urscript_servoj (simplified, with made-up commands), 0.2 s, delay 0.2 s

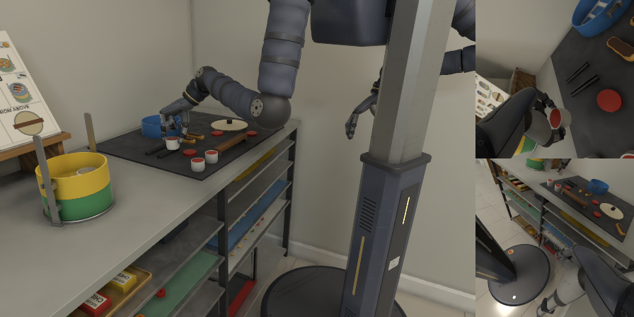R joints -52 30 1 129 49 -63 -34, 118 -201 879, -38 7 -92, 63 74 -21, 96, tips 15 -12 123, 21 106 124, 4 106 125, -13 107 122, -28 104 102. L joints -11 15 4 109 -22 -80 33, 388 415 893, -22 27 -94, -79 -62 0, 23, tips 15 -20 124, 15 -73 125, 6 -44 65, -10 -41 58, -22 -41 52. Torso joints 868. Base. Camera -576 800 1253, 77 -51 -39, -55 -84 0
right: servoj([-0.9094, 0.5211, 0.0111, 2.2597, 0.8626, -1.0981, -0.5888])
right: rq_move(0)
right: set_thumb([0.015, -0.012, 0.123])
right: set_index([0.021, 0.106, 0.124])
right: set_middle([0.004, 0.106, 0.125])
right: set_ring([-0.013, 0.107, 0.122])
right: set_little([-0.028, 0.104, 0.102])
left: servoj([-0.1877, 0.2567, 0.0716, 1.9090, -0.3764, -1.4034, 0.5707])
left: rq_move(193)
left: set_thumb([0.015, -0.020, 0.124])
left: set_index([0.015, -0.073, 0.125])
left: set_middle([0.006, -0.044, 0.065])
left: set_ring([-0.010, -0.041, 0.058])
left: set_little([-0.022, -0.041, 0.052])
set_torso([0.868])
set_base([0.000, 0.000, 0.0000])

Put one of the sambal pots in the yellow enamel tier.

right: servoj([-0.9103, 0.5210, 0.0112, 2.2600, 0.8622, -1.0974, -0.5892])
left: servoj([-0.1883, 0.2754, 0.1037, 2.0041, -0.3400, -1.4859, 0.5154])
left: rq_move(233)
left: set_thumb([0.016, -0.027, 0.123])
left: set_index([0.016, -0.066, 0.124])
left: set_middle([0.006, -0.045, 0.065])
left: set_ring([-0.010, -0.041, 0.057])
left: set_little([-0.021, -0.040, 0.052])
set_base([0.000, 0.000, -0.0001])
